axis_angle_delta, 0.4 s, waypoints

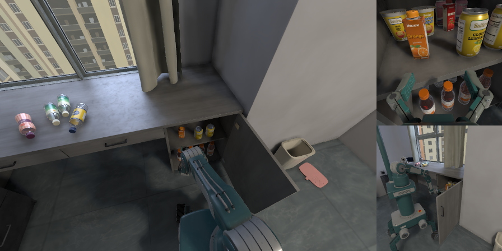R 627 163 61, 99 -6 -14, -6 -100 0, 70. Base. Head 0 50. Camera 20 155 1040, 64 0 -77, 0 -100 0

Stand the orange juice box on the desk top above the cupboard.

position: 0.0 0.0 0.0
base: 6.5 1.6 2.6
head: -0.2 0.0
